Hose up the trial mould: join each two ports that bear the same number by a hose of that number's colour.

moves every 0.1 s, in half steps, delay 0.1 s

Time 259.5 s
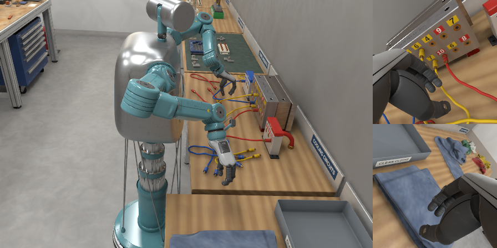C532 R541688464500600500536500407027t515526624i521568625m504568625e471612457 L565698644502600498403502476028t515475624i521432626m504431626e527625706

L497500466500546500500e493500506
L495502467500542500500e494496504
L493502471500540500500e495496502
L493502475500534500500e497494503
L493500482500526500500
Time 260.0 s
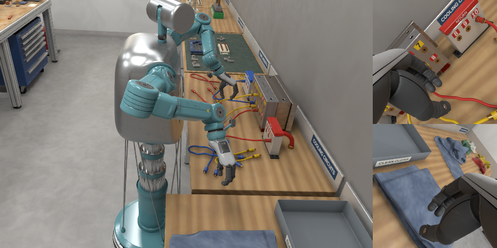C532 R541688464500600500536500407027t515526624i521568625m504568625e470612457 L564699635501600499401502516028t515475624i521432626m504431626e526624707

L496500489500514500500
hold
hold
L500500500500500500500
L497504501
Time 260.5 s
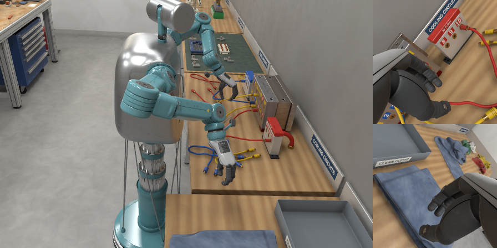C532 R541688464500600500536500407027t515526624i521568625m504568625e471612457 L563699633501600499403502525028t515475624i521432626m504431626e526623707

L493528501505498498500
L488558501512494497500e529550484
L484588502519492495500e543576467
L481600503521492496500e542586459
L482586501517494496500e526582466
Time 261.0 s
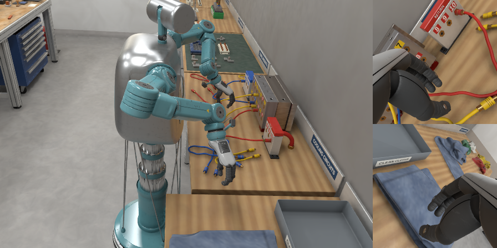C532 R541688464500600500536500407027t515526624i521568625m504568625e470612457 L560715634504599511402501520028t515474624i521432626m504431626e533637701

L485564500512494497500
L494532499
hold
L500502500
hold
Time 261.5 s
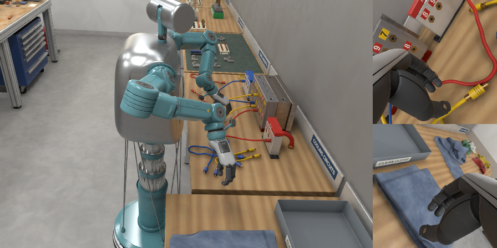C532 R541688464500600500536500407027t515526624i521568625m504568625e470612457 L558724634505598517402502518028t515474624i521432626m504431626e535645697

L498504499t500498500i500502500m500502500
L492524483t500496499i500504499m500502499
L487548470t500499500i500502500m500502500
L488558473m500501500e516544463
L493558486
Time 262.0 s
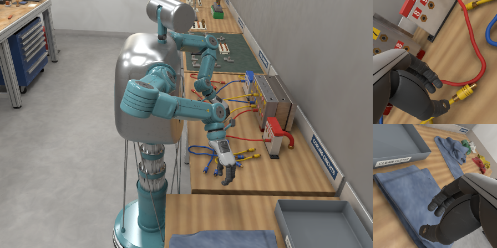C532 R541688464500600500536500407027t515526624i521568625m504568625e470612457 L556732630505598517402502518024t515473624i521434625m504433625e538652692

L499554497e492540492
L500548504e481542505
L500528504
hold
hold
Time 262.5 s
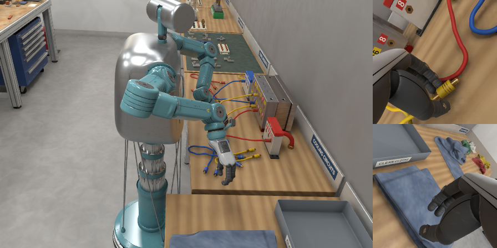C532 R541688464500600500536500407027t515526624i521568625m504568625e470612457 L556742630505598517402502518025t515473624i521434626m504434625e536660691

L499500502t500498500i500504500m500503500
Lt500496500i500506500m500505500
Lt500496500i500506500m500505500
Lt500496500i500507500m500505500
Lt500496500i500503500m500505500
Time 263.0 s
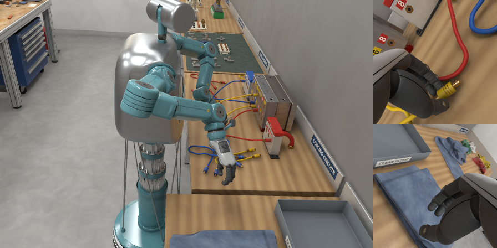C532 R541688464500600500536500407027t515526624i521568625m504568625e470612457 L556742630505599517402502518016t515470624i521439626m504439626e536660691

Lt500501500i500501499m500505500
Lm500506500
Lt500497499i500504499m500501499
Lt502481494i499513496m500504497
Lt503467487i499522491m500508495
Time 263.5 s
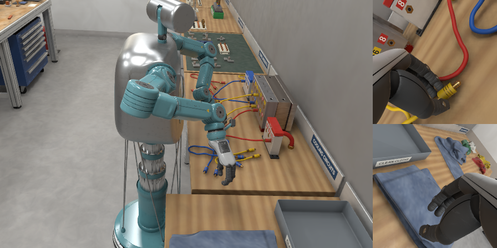C532 R541688464500600500536500407027t515526624i521568625m504568625e470612457 L556742630505599517402502518013t515470624i521441626m504443625e536660691

Lt505459480i498528487m501512494
hold
Lm501513493
Lt506460480i496527486m500514493
hold
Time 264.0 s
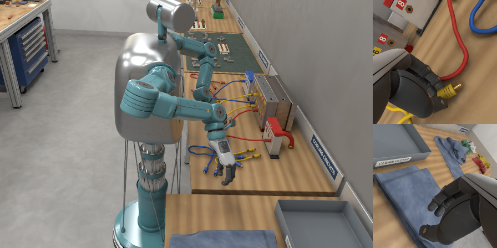C532 R541688464500600500536500407027t515526624i521568625m504568625e470612457 L556742630505599517402502518010t514468624i522443626m505443625e536660691

hold
L500478500
L500454500497500501500
L502438501495500502500t507459480i497528486m501515493
L502432501490500502500e492458527
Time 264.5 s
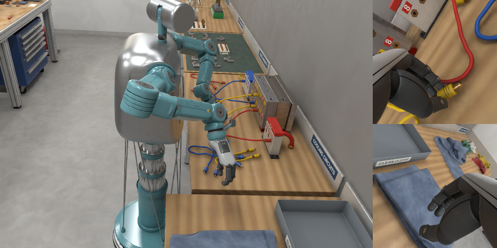C532 R541688464500600500536500407027t515526624i521568625m504568625e470612457 L556734630504599515402502518010t513468624i522443626m505443625e535656694

L503420503486494502500e487448534
L507406505483486504500e484444537
L516392509487470505500e492442523
L524388510490456507500e506442507
L526392511493446506500e517444492
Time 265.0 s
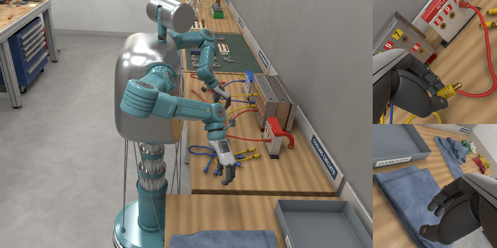C532 R541688464500600500536500407027t515526624i521568625m504568625e470612457 L559708631499600502400499497010t514467624i522443626m507443626e533641701

L525404513496442505500
L526420516496442505500
L531440518496440505500
L535464520496440505500
L537482521495440502500e517480477
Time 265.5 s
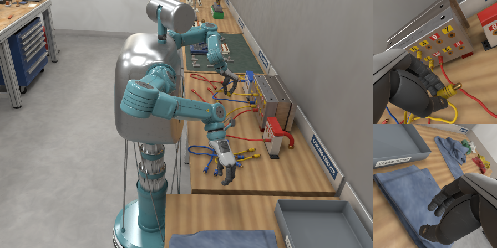C532 R541688464500600500536500407027t515526624i521568625m504568625e470612457 L566689635495600495416494447010t513467624i522443626m507443626e537633696

L538498523495442502500e514472478
L540504524495442502500e513468481
L538508523493440501500e511486485
L538510523494440499500e512502483
L539520521495442498500e512514483
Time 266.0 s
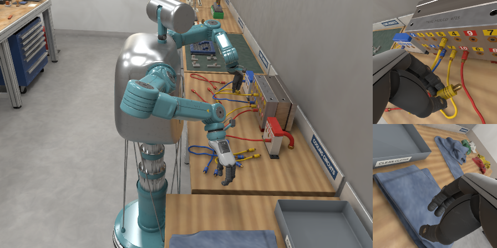C532 R541688464500600500536500407027t515526624i521568625m504568625e470612457 L577690641498599487455488411010t512467624i522443626m507442626e541629692

L539534521495444498500e515524480
L537552516496450498500e516532479
L532566512498458499500
L530574507499466497500
L524586504498470499500
